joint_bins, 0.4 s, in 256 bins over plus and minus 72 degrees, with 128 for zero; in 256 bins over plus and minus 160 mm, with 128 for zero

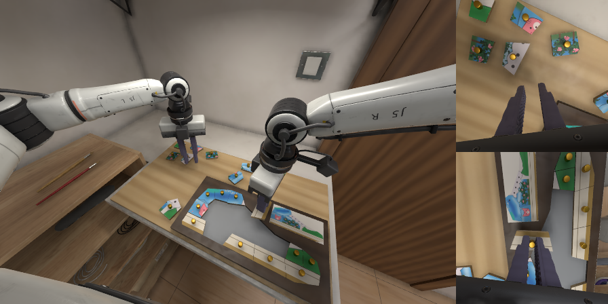R joints 119 13 -116 106 -66 66 13, 383 -20 77, 0 0 -100, -93 37 0, 11. L joints 93 46 -90 91 -88 91 -114, 506 249 69, 0 0 -100, 36 -93 0, 24. Torso joints 346. Base. Camera 151 21 462, 72 18 -67, 24 -97 0

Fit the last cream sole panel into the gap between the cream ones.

137 108 127 127 139 118 206 1 127 118 128 78 127 129 148 47 128 128 128 128
